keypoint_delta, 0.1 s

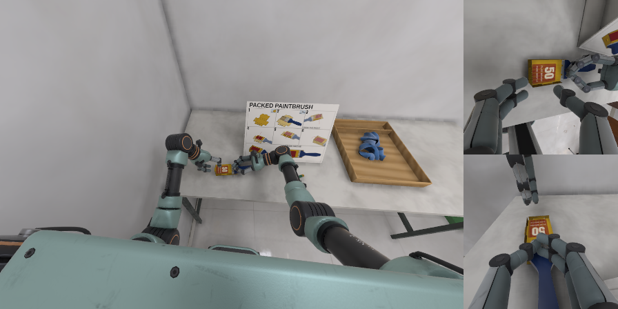R 19 668 401, -92 39 -1, -2 -1 100, 0, tips 0 -8 144, 12 2 146, -12 1 144. L -85 629 377, 42 90 14, 91 -42 1, 40, tips 0 29 146, 12 -28 147, -12 -28 147. Base. Camera 704, 0 81 58, 100 0 0

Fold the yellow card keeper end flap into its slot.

R501507499501502499501502499t500501499i500499500m500502501 L497498493495502506503498508t500500500i500500500m500500500 B500500500
